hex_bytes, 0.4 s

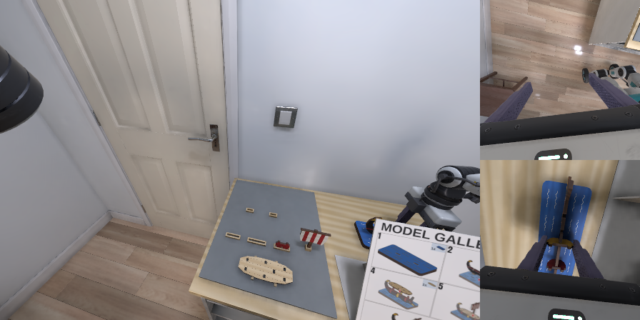R 575 533 318, 0 100 0, -25 0 -97, 57. L -527 224 114, 0 100 0, 99 0 11, 128. Base. Camera 593, 0 57 82, 100 0 0

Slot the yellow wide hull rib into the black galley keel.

80380382A800800800701800800800800800800000800800800
